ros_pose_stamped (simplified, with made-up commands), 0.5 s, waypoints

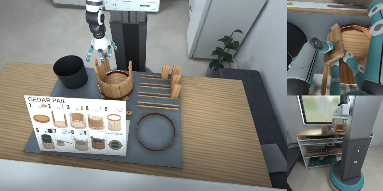R 427 -93 994, 0 0 -100, 82 57 0, 7, tips 0 -13 146, 89 -29 145, 6 9 146, -7 9 146, -90 -29 145. Base. Camera 1164 150 1704, -56 -1 -83, -3 100 2
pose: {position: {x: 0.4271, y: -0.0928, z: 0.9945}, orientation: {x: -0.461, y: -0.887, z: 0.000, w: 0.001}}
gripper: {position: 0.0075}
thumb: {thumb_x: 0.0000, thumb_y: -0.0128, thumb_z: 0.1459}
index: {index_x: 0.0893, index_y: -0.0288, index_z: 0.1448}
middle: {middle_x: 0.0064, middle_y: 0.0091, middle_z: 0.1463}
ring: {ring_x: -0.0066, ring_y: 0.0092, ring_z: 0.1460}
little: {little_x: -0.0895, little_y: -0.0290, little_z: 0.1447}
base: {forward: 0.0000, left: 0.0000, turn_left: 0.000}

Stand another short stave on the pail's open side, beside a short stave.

pose: {position: {x: 0.4447, y: -0.0782, z: 0.9794}, orientation: {x: -0.463, y: -0.886, z: 0.013, w: 0.010}}
gripper: {position: 0.0000}
thumb: {thumb_x: 0.0000, thumb_y: -0.0004, thumb_z: 0.1389}
index: {index_x: 0.0894, index_y: -0.0287, index_z: 0.1448}
middle: {middle_x: 0.0004, middle_y: -0.0010, middle_z: 0.1403}
ring: {ring_x: -0.0016, ring_y: 0.0002, ring_z: 0.1410}
little: {little_x: -0.0899, little_y: -0.0292, little_z: 0.1448}
